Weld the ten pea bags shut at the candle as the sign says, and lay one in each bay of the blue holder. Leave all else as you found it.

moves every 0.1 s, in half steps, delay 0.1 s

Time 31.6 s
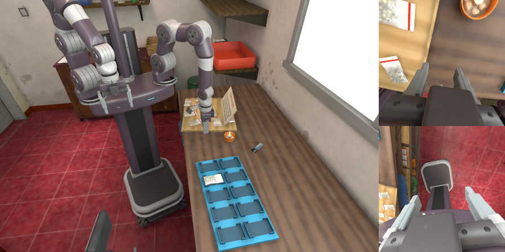C538 R424622436500600500411500454094e382521469 L518688481500600499504499400054e512561485

L499498613e460504605
Re495506505 L497496613502504500500e465502599
L495496613502506500500e479500595
L499494611502506500500e481498593
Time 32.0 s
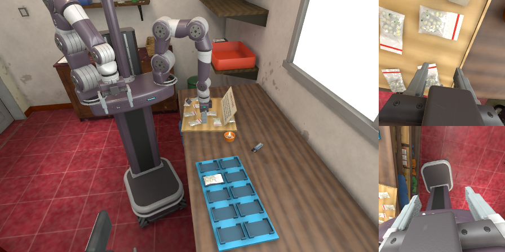C538 R424622436500600500411500454094e382522470 L516688505500600499501499400054e510561506

L499496615502504502500e485498592
Re504496498 L500496617502504500500e487500592
L498496617504506500500e474502586
L497498615504506500500e467504578
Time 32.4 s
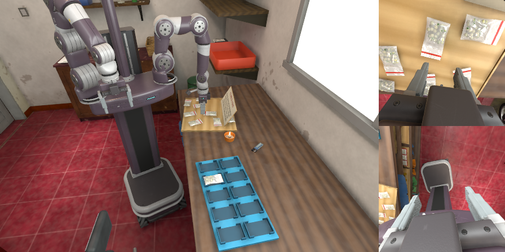C538 R424622436500600500411500454094e383520469 L516688527500600498497498400054e510561527

Re498504502 L497496613502506500500e477502581
L499494615500506500500e473502576
L498496617500504500500
L497498615502504500500
